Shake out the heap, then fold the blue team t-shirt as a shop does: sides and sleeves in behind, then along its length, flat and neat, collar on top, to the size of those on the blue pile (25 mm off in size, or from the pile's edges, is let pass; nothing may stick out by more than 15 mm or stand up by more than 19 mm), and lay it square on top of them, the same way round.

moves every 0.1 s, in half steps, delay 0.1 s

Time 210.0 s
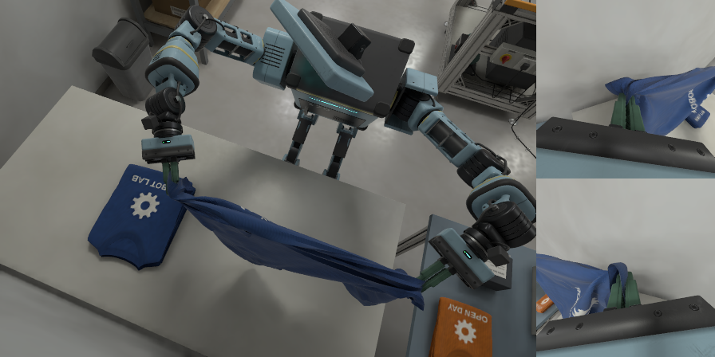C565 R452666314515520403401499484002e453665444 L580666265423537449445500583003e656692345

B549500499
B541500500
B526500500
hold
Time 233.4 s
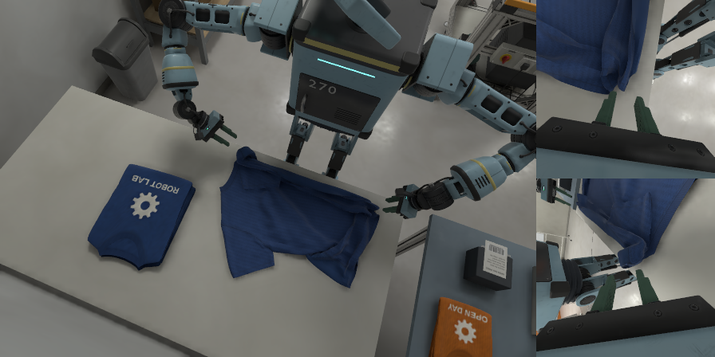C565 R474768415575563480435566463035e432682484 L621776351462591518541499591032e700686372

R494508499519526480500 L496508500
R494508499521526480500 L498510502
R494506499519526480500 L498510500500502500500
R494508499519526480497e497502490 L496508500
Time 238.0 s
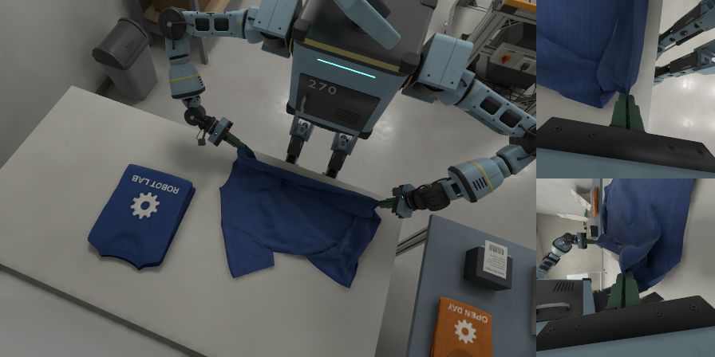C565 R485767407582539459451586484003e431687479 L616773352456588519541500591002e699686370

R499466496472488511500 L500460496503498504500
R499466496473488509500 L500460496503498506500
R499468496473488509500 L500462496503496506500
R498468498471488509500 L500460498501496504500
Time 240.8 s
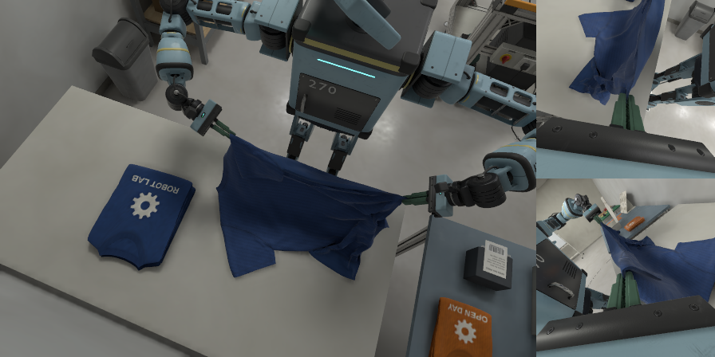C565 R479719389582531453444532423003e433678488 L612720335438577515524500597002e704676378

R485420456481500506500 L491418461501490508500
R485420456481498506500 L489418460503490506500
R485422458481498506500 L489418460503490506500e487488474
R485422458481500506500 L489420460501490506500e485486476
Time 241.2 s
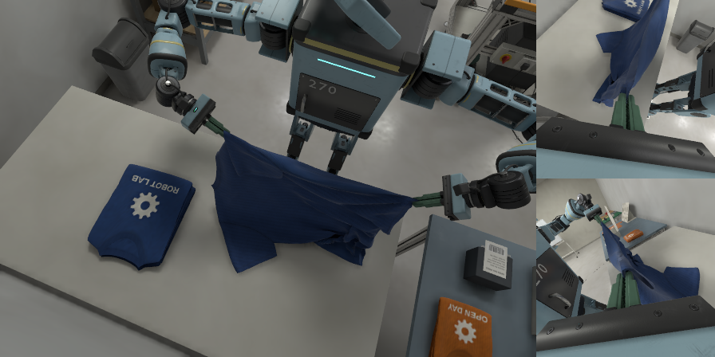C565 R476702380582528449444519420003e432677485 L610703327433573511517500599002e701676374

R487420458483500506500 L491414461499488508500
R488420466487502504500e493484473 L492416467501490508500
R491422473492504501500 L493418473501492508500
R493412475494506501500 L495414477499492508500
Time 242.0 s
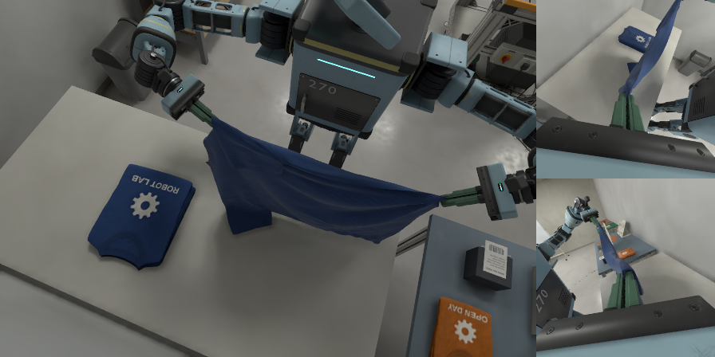C565 R472667367578524442439505421003e430672474 L607666314424565503504500600002e694670363

R493420477494506499500 L495416477499492508500
R493420477494506499500 L495416477499490508500
R495418477496506501500 L495416475499490508500
R495420477496506501500 L495416477501492508500
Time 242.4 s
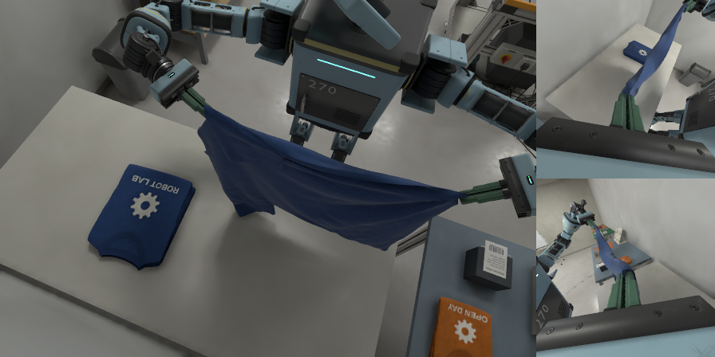C565 R470650362575522438436502423003e429668468 L606648309421561498497501600002e688664357

R494426479496506500500e504468470 L494422479501492508500
R496454487496504500500 L498452486
R499482496
L500500500
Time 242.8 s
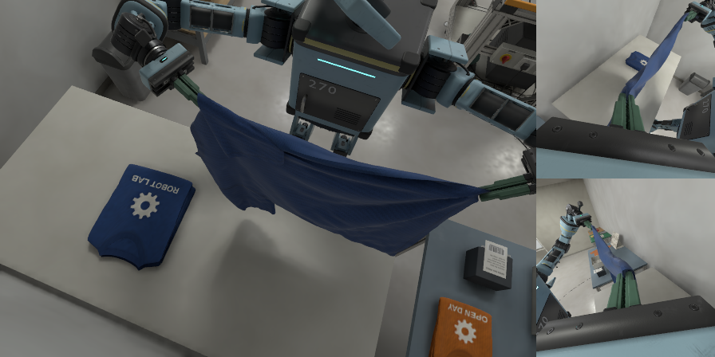C565 R470637359573521435434500425003e430662462 L605635306418557495493500600002e681658353

hold
hold
hold
hold
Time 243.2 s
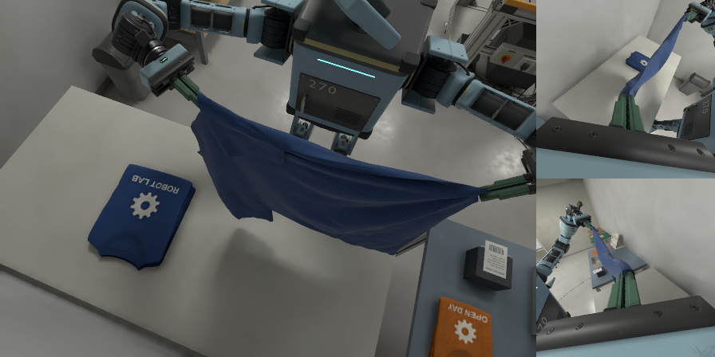C565 R470637359573520435434500425003e430663462 L605635306418557495493500600002e681658353

hold
hold
hold
hold
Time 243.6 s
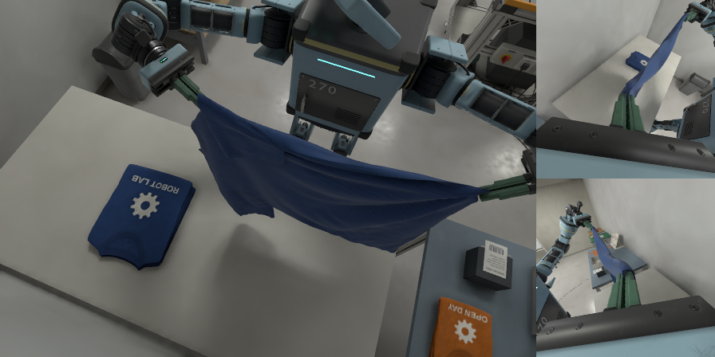C565 R470637359573520435434500425003e430663462 L605635306418557495493500600002e681658353

hold
hold
hold
hold
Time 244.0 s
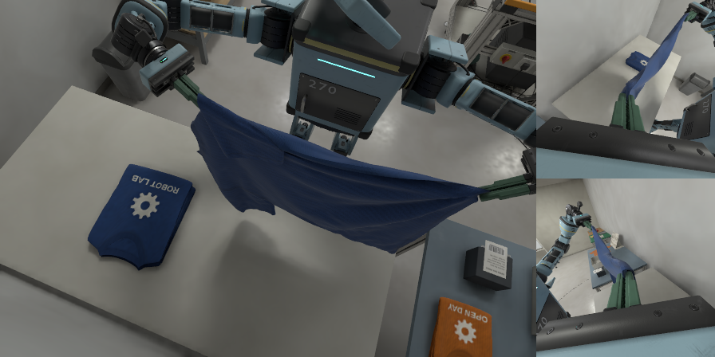C565 R470637359573520435434500425003e430663462 L605635306418557495493500600002e681658353

hold
hold
hold
hold
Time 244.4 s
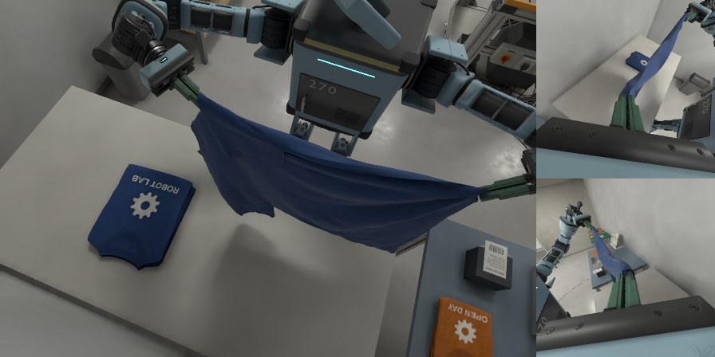C565 R470637359573520435434500425003e430663462 L605635306418557495493500600002e681658353

hold
hold
B501500500
B510500500
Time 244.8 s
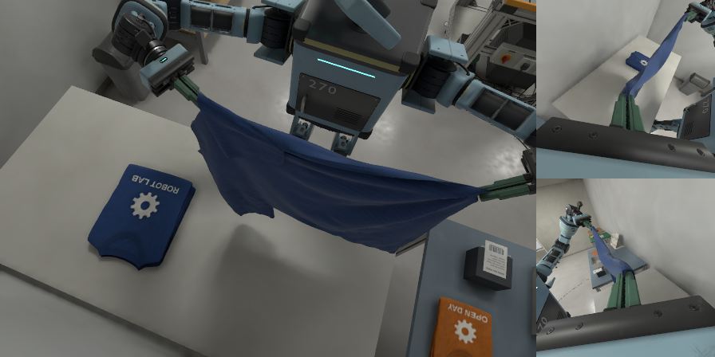C565 R470637359573520435434500425003e430663462 L605635306418557495493500600002e681658353

B523500500
B531500500
B527500500
hold
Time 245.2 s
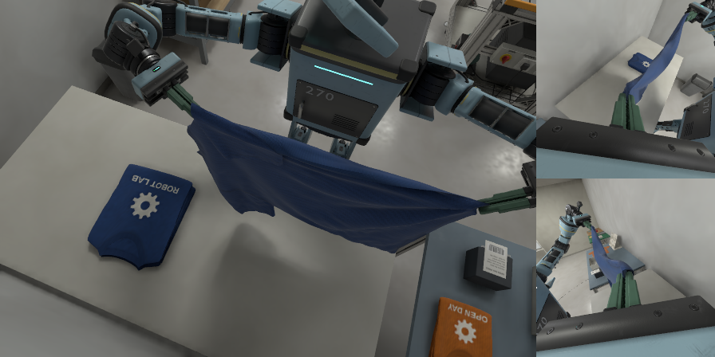C565 R466637349573521435434500425003e427663455 L601635296418557495493500600002e679658346

hold
hold
hold
hold
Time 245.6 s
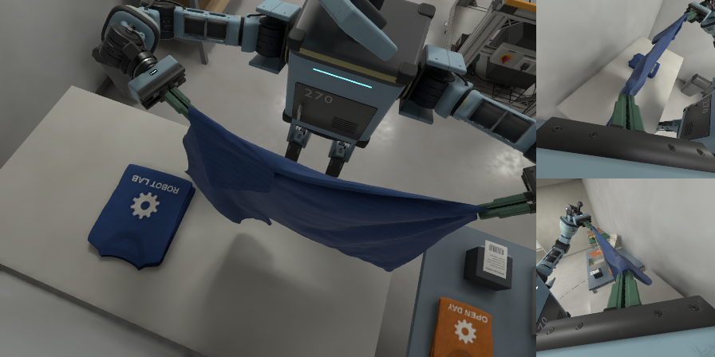C565 R466636350573520435434499425003e426662452 L602634297418557494493501600002e677658343

hold
R498498498500498500500
hold
R501498506500500500500
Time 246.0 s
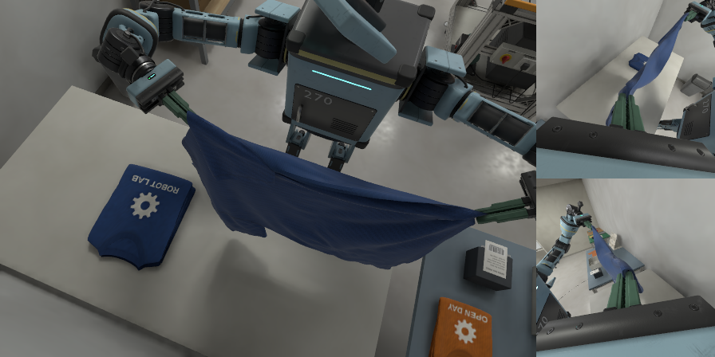C565 R465637348574521436434500425003e426663451 L601635295418557495493500600002e677658343

R500502500
R499500496500500500500 L499502496
R494500483498504500500 L494500485500496502500
R485502460498512500500 L485500462497490506500
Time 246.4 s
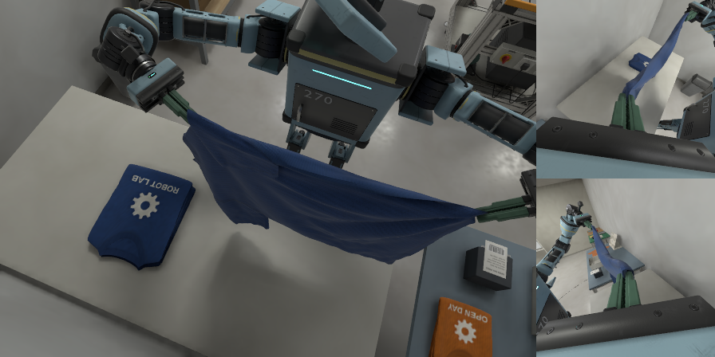C565 R465637348573521435434500425003e426662451 L601635295418557494493500600002e677658343

R477506441498518500500 L477504441497486510500
R474506432496520498500 L474504430495482511500
R474506432496520498500 L474504430495482511500
R474506434496520498500 L476502435495484509500
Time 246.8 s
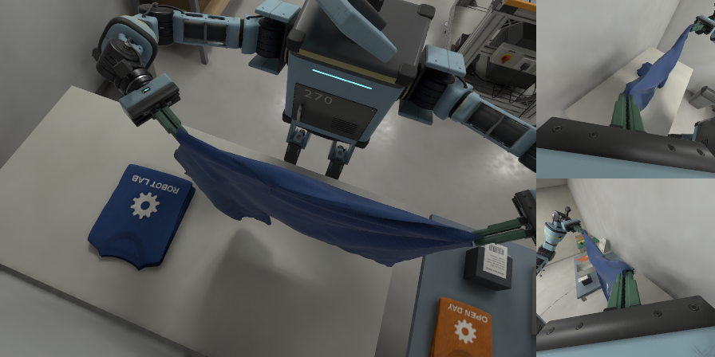C565 R460638335565519426425499434003e426662446 L596635282416551484482502598002e674658340

R474506436496520500500 L476504435497482510500
R474506436496520500500e506488466 L476504435497482512500
R474506434496520498500e508486469 L476504435495484511500
R474506434496522498500 L476504433495484509500
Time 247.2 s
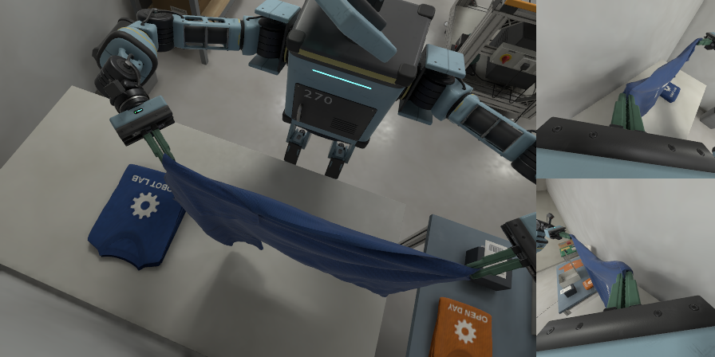C565 R455640321554516417416499445003e427660439 L591636268415544473471502596002e669659336

R474504436496522500500 L476502435495482509500
R474504436498520500500 L476504435495482511500
R474506436498520498500 L478504435495482511500
R474506436496520498500 L478502435497484510500e467496488
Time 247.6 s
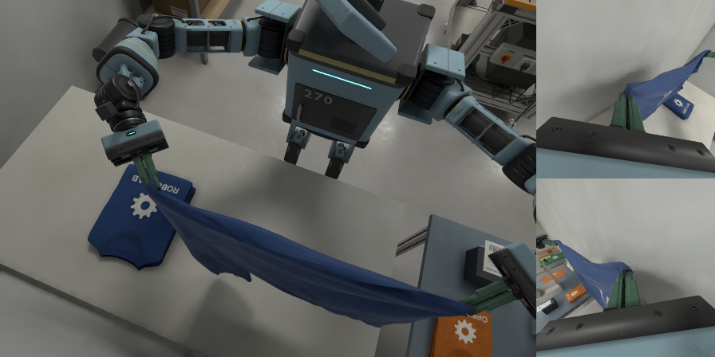C565 R449641307541514410409499458003e429658430 L585637254416537461459503591002e662660332

R474506436496520500500 L478502435497484510500
R473504438496520500500 L478502435495482511500
R471506438496520498500 L478506433495482509500
R472506436496520498500 L478504435497482510500
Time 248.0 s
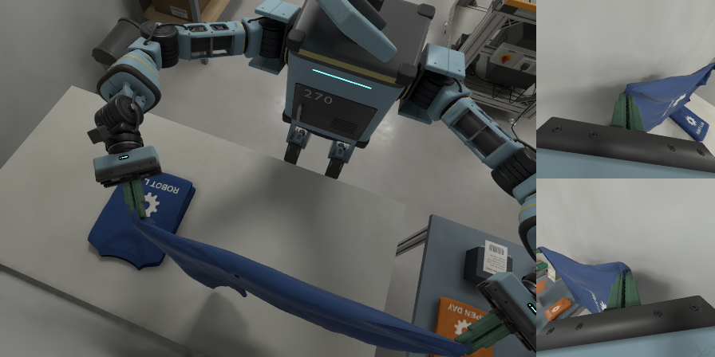C565 R443642293528511405404499472003e433656421 L580638240418529450448502586002e654659329

R474506436496522500500 L478502435497482510500
R473506438498522500500 L478504435495482511500
R480502453498516500500 L484502450495486509500
R489500476498508500500 L493500475
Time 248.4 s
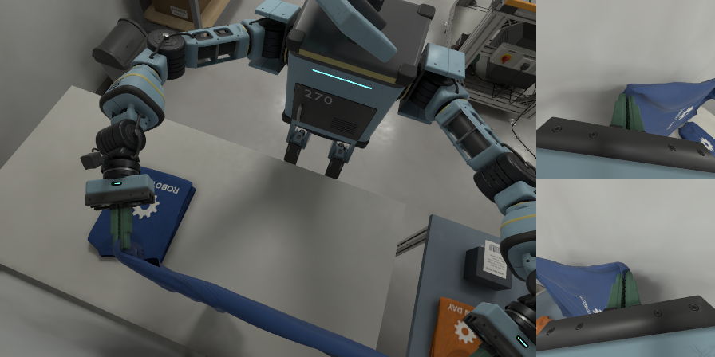C565 R438643279514509401401500486003e439655410 L575639226423522440439500579002e642659325

hold
hold
L502500502
hold
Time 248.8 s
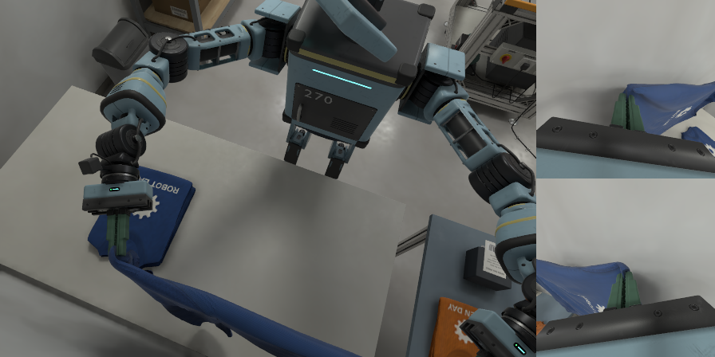C565 R437643278512509401401500488003e441654407 L575638224424520439437500578002e638659325

hold
R500500500
R500500500
hold
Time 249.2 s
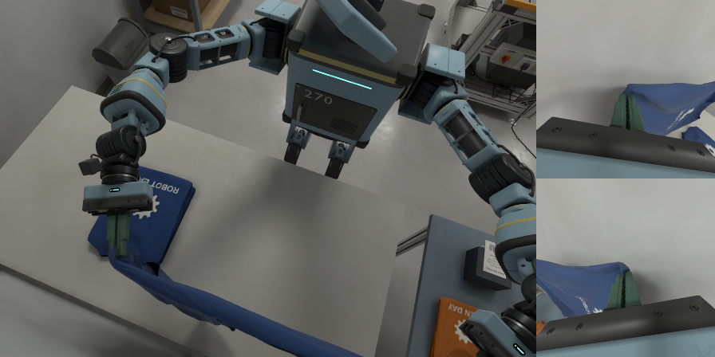C565 R437644278512509401401500488003e441654407 L575639224424521439437500578002e639659325

hold
hold
R507532523504492500500 L509530521505506493500
R516564546506484501500 L519562545510512485500
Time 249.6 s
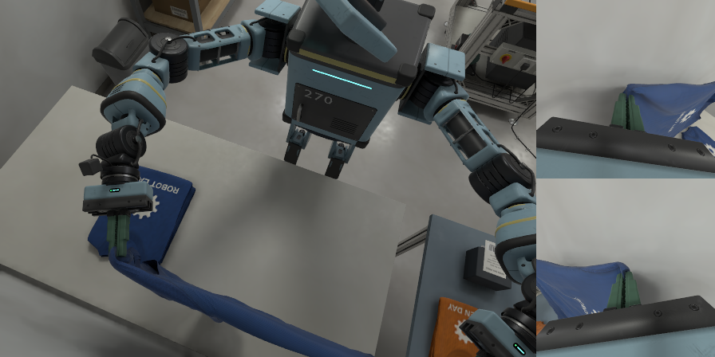C565 R437644278512509401401500488003e441655407 L575639225423521439438500578002e639659325

R519580557508482501500 L523578555512516483500
R523576557508482501500 L521578557512516483500
R523578555508480501500 L521580557512516483500
R521578555508480501500 L521580557512518483500
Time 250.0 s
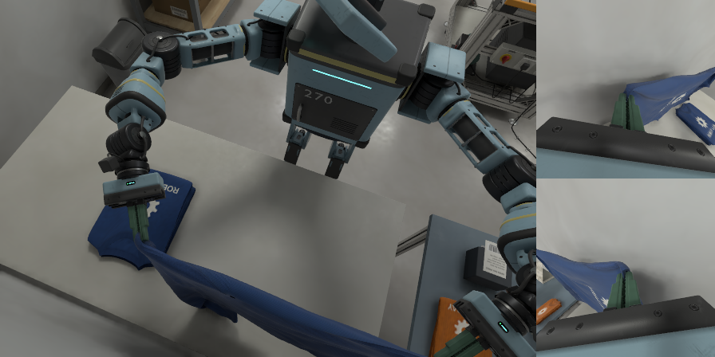C565 R442661290525515404403500475003e433663417 L580655236421536450446501584002e652665327

R524580563506480503500e475542553 L524580565510518485500
R529580574506478503500 L527580576506520487500
R533580579506478503500 L530582580504522486500
R533578579506478503500 L530582580504522486500
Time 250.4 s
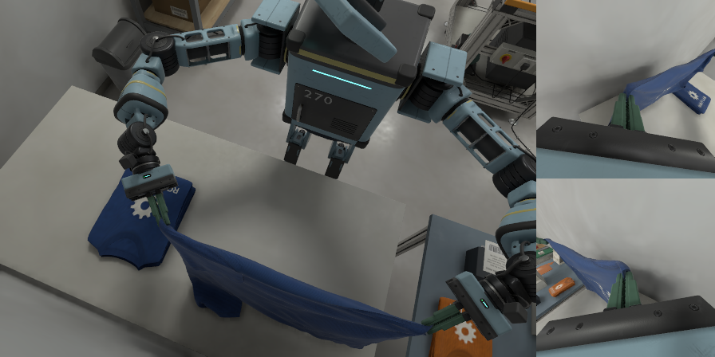C565 R447678304538520410408500461003e428672428 L585673250420547462458501591002e665672332

R533580579506476503500 L531582578504522486500e558518539
R531580578506476503500 L531582578504522486500
R531580578505478505500 L530582580506520487500
R531578578505478505500 L530582580506520487500
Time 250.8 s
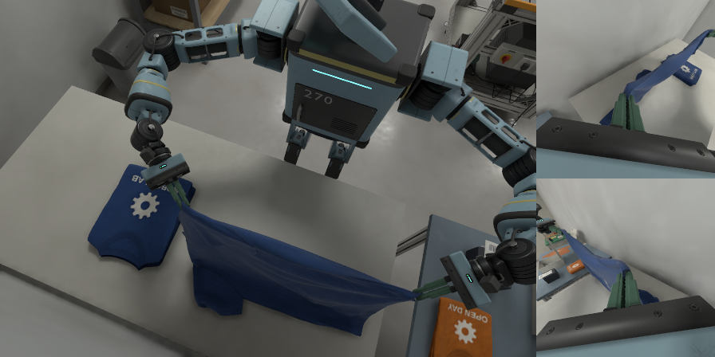C565 R454695320552525418416499446003e425681441 L591690267421556475472503596002e677677340

R531578578506478503500 L530580580503522488500
R531580578506478503500 L531582578503522488500
R531580578506478503500 L531582578504522486500
R529578576506478503500 L531580576504520486500
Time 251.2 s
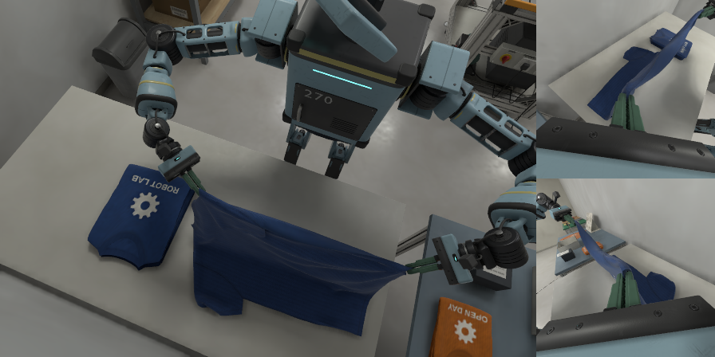C565 R460712337563530428425499434003e425686452 L598708284423563489487502599002e687680349

R529578578506478503500 L531580576504520486500
R529578578506478503500e503500529 L531578576503520488500
R527570574505482505500 L531574574503518490500
R526562566505488507500 L529570572501514492500
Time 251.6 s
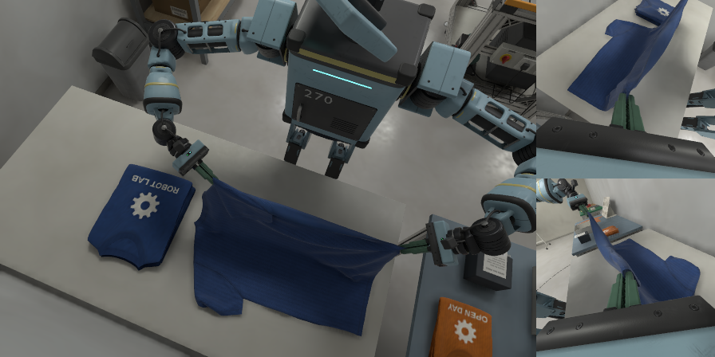C565 R467729354573534440436500423003e426687460 L605725300429570501502501600002e693681357

R528564566505490507500 L527570572499512494500
R526562566503490506500 L528568570499512494500
R524562565503490506500 L528566568499512494500
R524562565505490507500 L528568570501512494500
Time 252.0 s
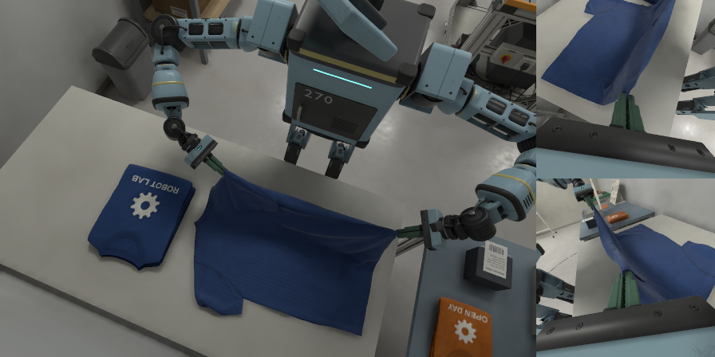C565 R473743368575539447442499418003e427687466 L611740316433574507511501599002e698679365

R524560563505490507500 L528568570501512494500
R524560563503492506500 L528568570499512494500
R526562566503492506500 L527568572499512496500
R526562568505490507500 L527568572499512496500
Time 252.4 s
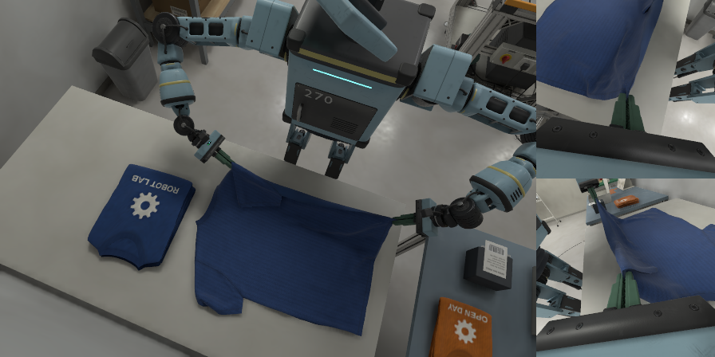C565 R478756382576545453448499415003e427687470 L616755331437577512519501598002e701678370

R524562565505490507500 L528570570499512494500
R524562565505490505500 L528568570499512494500
R526562566503490504500 L528568570499512494500
R524560563503490506500 L528568568499512494500
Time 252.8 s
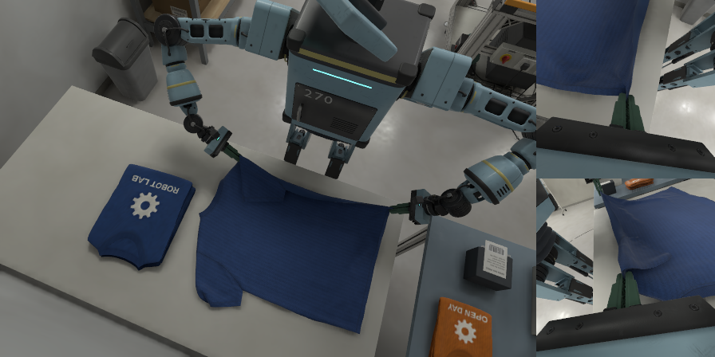C565 R483770396577549460454500411003e428689472 L622770346441579516528501596002e702678373

R524560565505490507500 L528568570499512494500
R523556561503490506500 L526562566499510494500
R515536538501494504500 L517538542500506496500
R504512513 L506514513
